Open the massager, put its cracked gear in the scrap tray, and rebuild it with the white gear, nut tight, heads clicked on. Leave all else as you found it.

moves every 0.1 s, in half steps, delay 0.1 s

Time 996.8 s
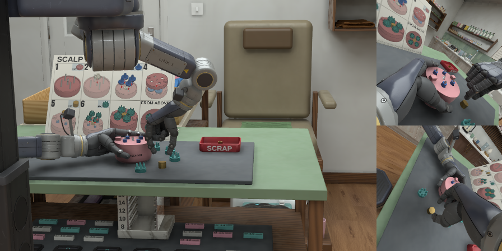C512 R481598657499600500407499536017t515525624i515569625m506544574r490540566l478539559e443514633 L461601677594525479473519405096t515514621i523391623m504399625r488401622l473406607e356588604

R499526498499500498500 Lm500508501r500504501
R501534498 Li498513504
R501530498 Lt500484503m500509500
R499520498
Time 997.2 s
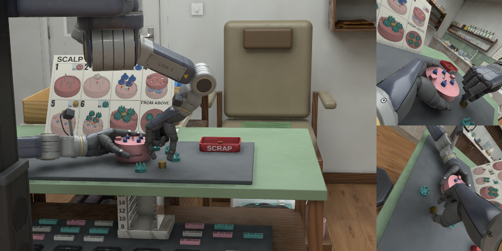C512 R481603657500600500407500536017t515525624i515569625m506544574r490540566l478539559e444517634 L461601676594525478473519406096t515511623i524392624m504398625r487400622l473405607e356588604

R499510498
hold
hold
Rt500505500i500495500 Li495511503m501510501
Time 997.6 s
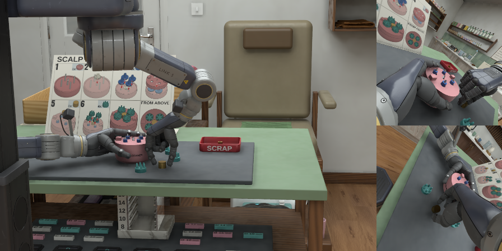C512 R481606656500600500407500536017t515525624i515569625m506544574r490540566l478539559e444519634 L461601676594525479474520406096t515511623i524394624m504398625r487401622l473405607e356588603

hold
Rt500505500i500495500
Rt500505500i500494500
Rt500504500i500494500
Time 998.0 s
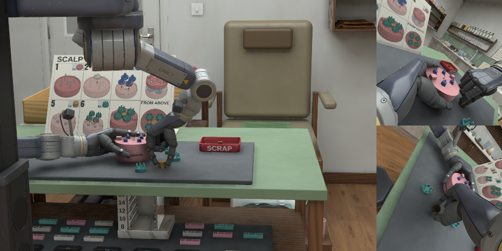C512 R481606656500600500407500536010t515529624i515565626m506544574r490540566l478539559e444519634 L461601676594525479473520406096t516510623i524393624m504398625r487400622l473405607e356588603

Rt500500499i500496500
Rt500505498i501495498m500500499r500500499 Lt498485502r502504501
Rt501510497i502491497m500500497r500500497l501500498
Rt501515496i502488495
